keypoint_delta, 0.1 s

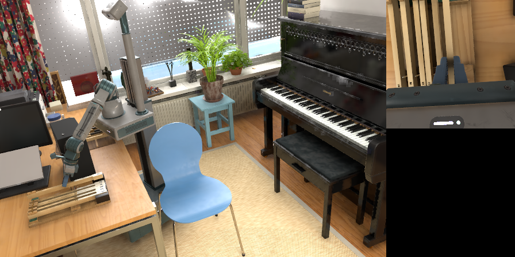R -785 945 1441, -44 88 -17, -35 0 93, 10. Base. Camera 1039, -5 44 90, 99 12 0

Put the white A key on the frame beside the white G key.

R501506501495498507502498488 B500500500
